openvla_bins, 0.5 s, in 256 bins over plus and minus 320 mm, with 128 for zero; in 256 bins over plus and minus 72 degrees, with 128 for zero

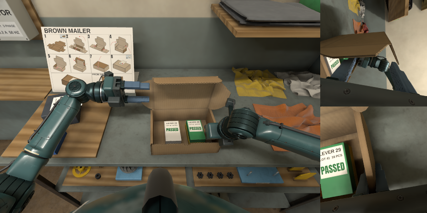R 201 109 578, -1 32 95, 100 -3 3, 9. L -47 -43 500, 100 2 8, 8 -45 -89, 70. Base. Head 0 46. Camera 513, 0 -70 -72

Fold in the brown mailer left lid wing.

128 128 128 128 128 128 16 105 120 136 77 107 113 163 128 128 128 128 128
